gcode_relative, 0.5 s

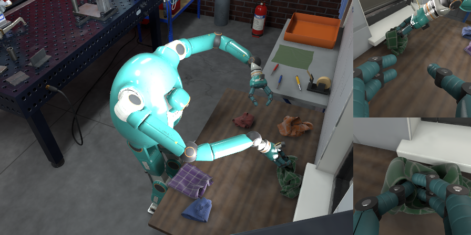R 713 -15 882, 71 26 -65, 31 -95 -4, 0, tips 0 -5 142, 12 7 145, -12 7 145. L 525 202 1014, 43 -77 -47, -87 -48 0, 43, tips 0 31 146, 12 -30 147, -12 -30 147. Base. Camera 650 -1029 2078, -32 64 -70, 91 41 -4

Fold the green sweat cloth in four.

T1 G91 G1 X-21.3 Y-6.5 Z61.3 A-0.5 B-1.7 C2.6 S0.0
T2 G91 G1 X-4.6 Y4.5 Z2.7 A0.0 B0.0 C0.0 S43.6
